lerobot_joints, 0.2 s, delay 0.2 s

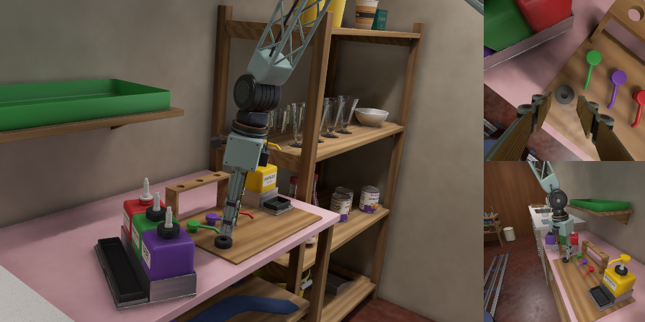R joints 5 51 101 12 22 134, 855 -47 79, 11 7 -99, 50 -86 0, 54. Torso joints 206. Base. Camera 158 827 580, 58 -76 -29, -78 -62 7
{"j1.pos": 5.1, "j2.pos": 50.9, "j3.pos": 101.4, "j4.pos": 11.7, "j5.pos": 22.1, "j6.pos": 134.1, "grip.pos": 31, "t1.pos": 206.1, "forward.pos": 0.0, "left.pos": 0.0, "turn_left.pos": 0.0}

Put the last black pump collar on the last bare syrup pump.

{"j1.pos": 5.2, "j2.pos": 51.0, "j3.pos": 101.0, "j4.pos": 11.9, "j5.pos": 22.7, "j6.pos": 126.3, "grip.pos": 31, "t1.pos": 206.0, "forward.pos": 0.1, "left.pos": 0.1, "turn_left.pos": 0.0}
